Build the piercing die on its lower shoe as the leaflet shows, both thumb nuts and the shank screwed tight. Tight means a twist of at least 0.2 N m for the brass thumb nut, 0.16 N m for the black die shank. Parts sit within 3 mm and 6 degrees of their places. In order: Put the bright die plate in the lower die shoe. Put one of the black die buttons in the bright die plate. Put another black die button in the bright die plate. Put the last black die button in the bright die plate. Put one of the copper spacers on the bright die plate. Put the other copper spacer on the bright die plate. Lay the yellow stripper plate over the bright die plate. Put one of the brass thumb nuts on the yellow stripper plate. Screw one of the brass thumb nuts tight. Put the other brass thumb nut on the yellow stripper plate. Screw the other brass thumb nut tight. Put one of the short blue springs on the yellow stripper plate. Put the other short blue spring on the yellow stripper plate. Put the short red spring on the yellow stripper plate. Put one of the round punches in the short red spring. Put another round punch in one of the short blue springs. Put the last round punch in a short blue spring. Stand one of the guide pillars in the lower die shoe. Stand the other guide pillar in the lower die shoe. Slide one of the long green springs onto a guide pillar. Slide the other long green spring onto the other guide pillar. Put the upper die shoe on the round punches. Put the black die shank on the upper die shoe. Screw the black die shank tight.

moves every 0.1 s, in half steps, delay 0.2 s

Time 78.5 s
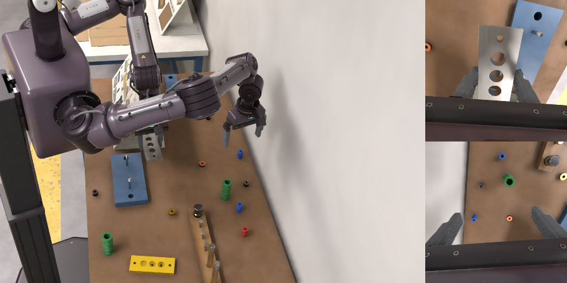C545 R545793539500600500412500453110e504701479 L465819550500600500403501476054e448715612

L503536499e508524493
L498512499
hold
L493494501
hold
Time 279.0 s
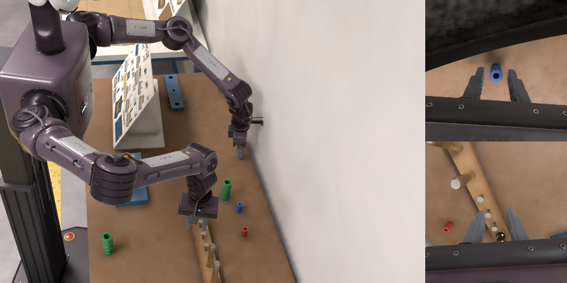C545 R512821471500600500400500508034e460720428 L553850580511599499487500401036e485742608

L496498500500500498464
hold
L496498500500500500500
hold
hold
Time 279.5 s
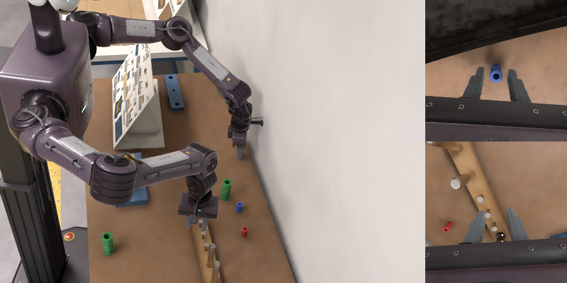C545 R512821471500600500400500508034e460720428 L553851580512599499487500401033e485742608

hold
hold
L498488500
L492474499500502500500
L466462481500512500500
L436456461500522500500e496458528
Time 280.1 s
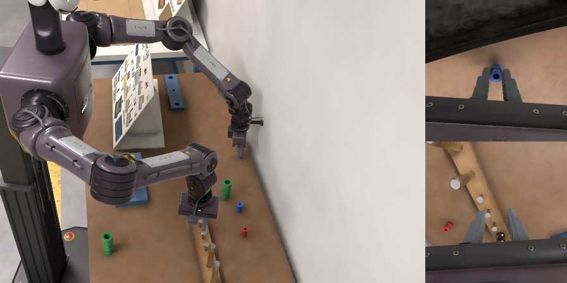C545 R512821471500600500400500508034e460720428 L553850580512599499487500401019e485742608

L413458449500532500500e493456531
L399464443500538502500e490466527
L392470439500538502500e492472519
L390474441500540502500e495478510
L389476444500540500500e497482506
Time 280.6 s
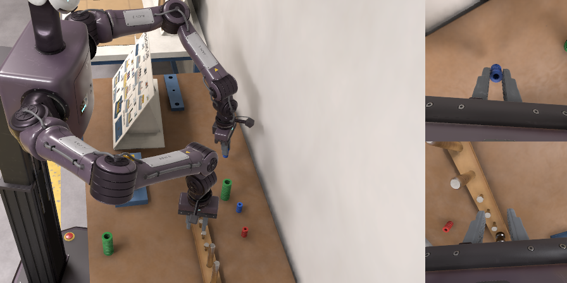C545 R511821471500600500400500508034e460720428 L535839569512599496464500407019e482731618

L387478448500540500500e500482496
L385480450500540502500e501486494
L383480452500540502500e505490486
L383480454500540502500e508490479
L382482458500540500500e511492469
